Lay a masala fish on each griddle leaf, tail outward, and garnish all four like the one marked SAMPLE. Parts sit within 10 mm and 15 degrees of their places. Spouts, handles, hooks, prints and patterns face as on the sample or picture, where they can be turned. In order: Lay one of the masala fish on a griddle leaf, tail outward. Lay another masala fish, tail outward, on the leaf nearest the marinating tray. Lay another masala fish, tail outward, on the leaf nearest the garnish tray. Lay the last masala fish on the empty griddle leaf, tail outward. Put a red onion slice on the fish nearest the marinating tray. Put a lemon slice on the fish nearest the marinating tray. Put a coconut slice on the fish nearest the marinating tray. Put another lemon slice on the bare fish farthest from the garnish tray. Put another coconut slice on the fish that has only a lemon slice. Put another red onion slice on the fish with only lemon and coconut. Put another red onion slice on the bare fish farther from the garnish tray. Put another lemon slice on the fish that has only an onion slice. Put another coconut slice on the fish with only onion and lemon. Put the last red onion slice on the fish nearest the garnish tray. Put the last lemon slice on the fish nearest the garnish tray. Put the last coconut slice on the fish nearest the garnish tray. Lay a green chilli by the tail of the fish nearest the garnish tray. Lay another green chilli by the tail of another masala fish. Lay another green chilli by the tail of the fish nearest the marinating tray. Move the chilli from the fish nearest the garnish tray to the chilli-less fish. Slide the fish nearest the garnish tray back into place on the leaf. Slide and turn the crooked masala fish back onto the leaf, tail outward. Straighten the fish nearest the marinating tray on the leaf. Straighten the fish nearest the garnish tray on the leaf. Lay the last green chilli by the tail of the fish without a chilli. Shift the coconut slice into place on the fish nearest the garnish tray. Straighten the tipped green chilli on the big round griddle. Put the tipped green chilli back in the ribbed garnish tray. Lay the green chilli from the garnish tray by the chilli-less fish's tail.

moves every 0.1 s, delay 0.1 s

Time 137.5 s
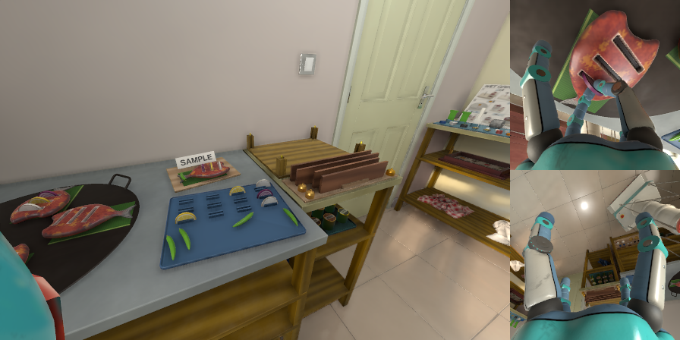C527 R610475205500600499423500564126t500427623i572500623m500572623r428500623e614443136 L383571292500600500482500598000t500507623i575500622m500493623r424500622e377509221 E540527

hold
hold
hold
hold
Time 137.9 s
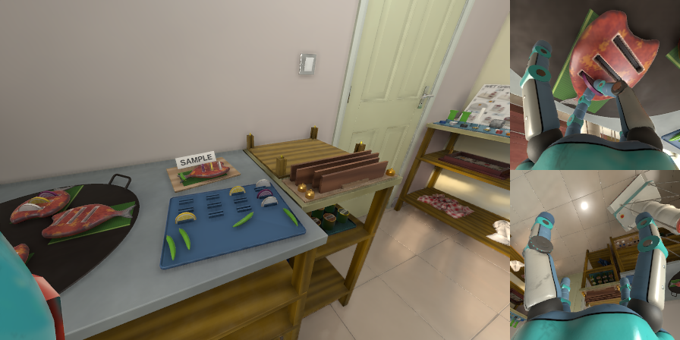C527 R610475205500600499423500564126t500427623i572500623m500572623r428500623e614443136 L383571292500600500482500598000t500507623i575500622m500493623r424500622e377509221 E540527

hold
Lm500512493
Lt500496498m500506497e502503500
L500498500499500499500t500501500m500499500e504506500
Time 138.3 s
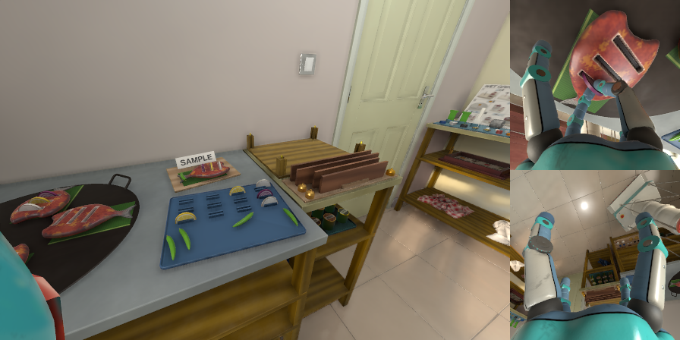C527 R610475205500600499423500564126t500427623i572500623m500572623r428500623e614443136 L383571292500600500482500598000t500507623i575500622m500493623r424500622e377509221 E540527

Lt500502500m500498500e506509500
L500496500t500503500m500497500e506508499
L500488500t500504500m500497500e505506498
L502480501t500507500i507500497m500493500r493500496e501502501
